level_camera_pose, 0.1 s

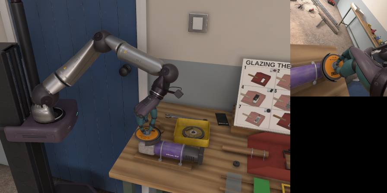R -4 616 880, 1 100 -1, -85 0 -52, 5, tips 16 32 124, 16 60 125, 7 45 62, -10 43 56, -22 41 51. Base. Camera 735, -1 47 88, 100 2 0
R499654470501600499415500448005t500500500i500500500m500500500r500500500l500500500 B500500500

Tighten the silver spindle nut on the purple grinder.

R499654470500600500400500495000t500509497i502489496
